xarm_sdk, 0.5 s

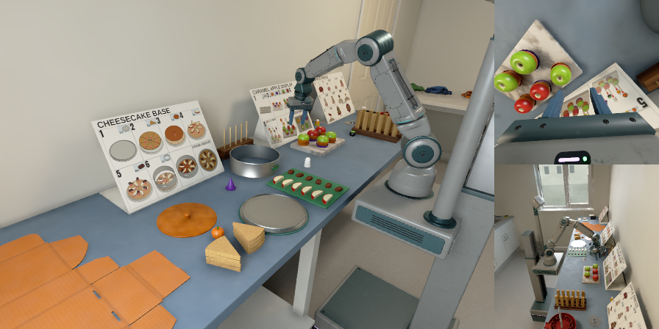R 608 -52 132, 14 -10 -98, 54 84 0, 51. Base. Camera -162 1148 544, 61 -68 -42, -73 -68 3
arm.set_servo_cartesian([608.1, -51.7, 131.8, -179.7, 10.0, 147.6])
arm.set_gripper_position(393)
base.move(0.0, 0.0, 0.0)

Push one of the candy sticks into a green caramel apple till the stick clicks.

arm.set_servo_cartesian([685.5, 42.5, 162.6, -179.5, 13.3, 143.8])
arm.set_gripper_position(124)
